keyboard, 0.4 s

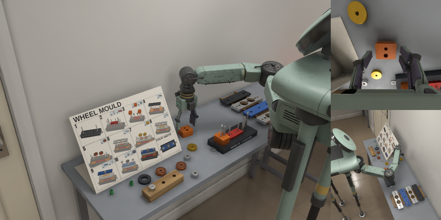R 98 807 1250, 0 100 0, 87 0 50, 70. Base. Camera 865, 0 50 86, 100 0 0

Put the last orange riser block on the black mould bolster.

> d1 f12 s1
